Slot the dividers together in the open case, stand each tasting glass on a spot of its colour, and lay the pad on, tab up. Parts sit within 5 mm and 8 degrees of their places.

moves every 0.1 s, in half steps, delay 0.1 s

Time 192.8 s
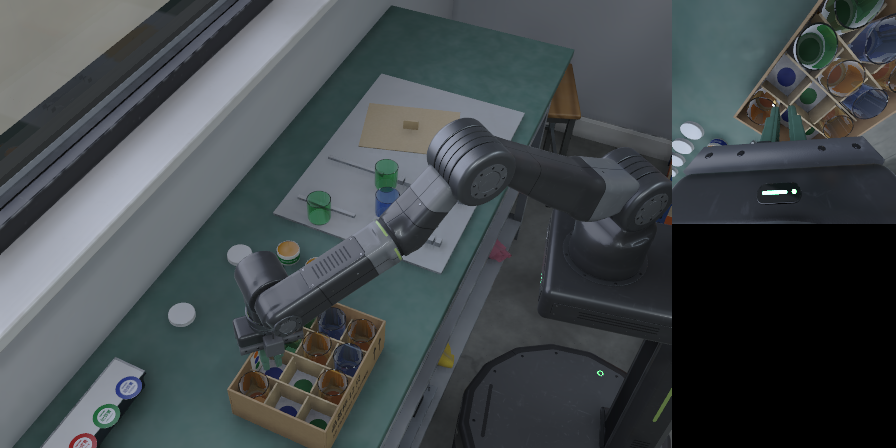C546 R467787438498600500595502532011e546684456

R550496592
R553496595
R553498595499500498503
R553498595
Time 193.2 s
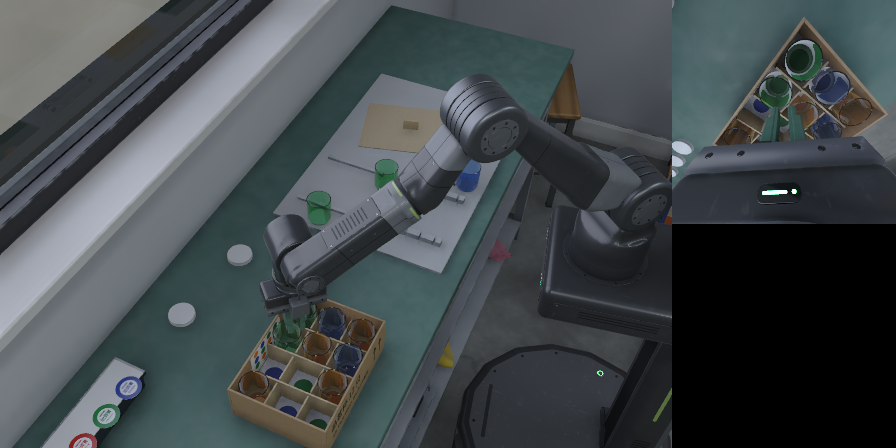C546 R477786458498600499595502532011e551672466

R553498595
R553498595
R553498595
R552498597502500499500
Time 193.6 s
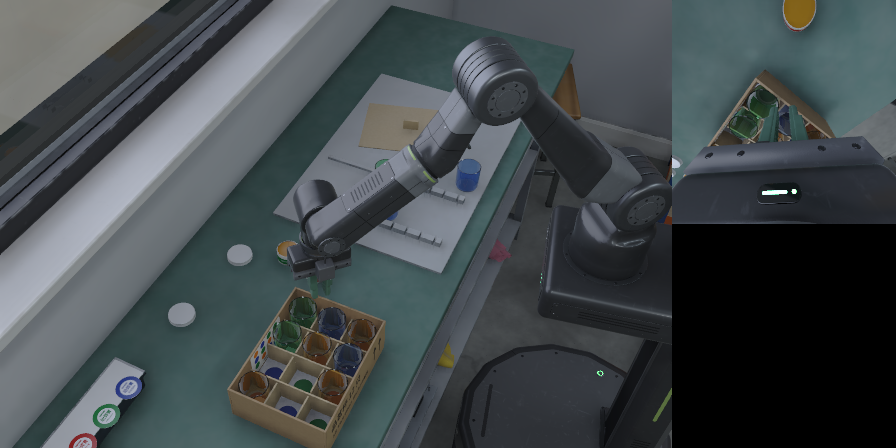C546 R489786478499600499595501532014e555664477

R552498597
R553498595
R553498593
R553498595
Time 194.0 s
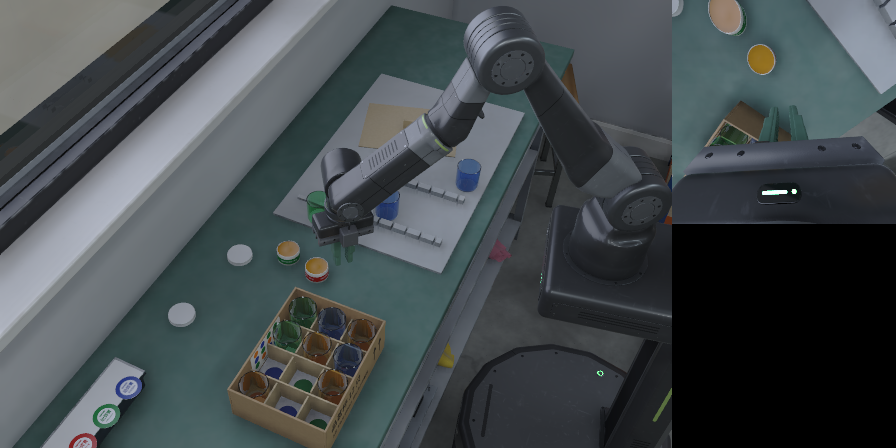C546 R500786499499600499595501532014e560658488

R553500595502500499503
R552498596
R553498595
R553498595
